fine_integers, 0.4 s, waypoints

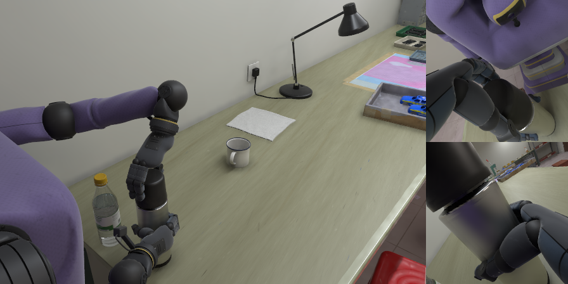R 453 -62 113, 38 87 -32, 92 -40 0, 67, tips 18 -3 106, 26 80 106, 7 80 106. L 451 -69 249, -1 0 -100, 94 33 -1, 83, tips 17 11 104, 26 -92 107, 7 -92 107. Camera 38 -637 766, 64 57 -51, 67 -74 0
45336,-6247,11255,-17897,-11682,-12813,6657,1766,-253,10596,2632,7961,10649,718,7967,10648,45076,-6867,24927,-18172,-25588,104,8260,1678,1069,10428,2631,-9165,10656,718,-9165,10656

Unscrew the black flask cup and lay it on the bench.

45346,-6214,11225,-17921,-11650,-12736,5170,1787,3060,10601,2632,4833,10001,718,6082,10450,45077,-6875,24938,-18165,-25592,100,6890,1697,87,10607,2632,-8271,10655,718,-8271,10655
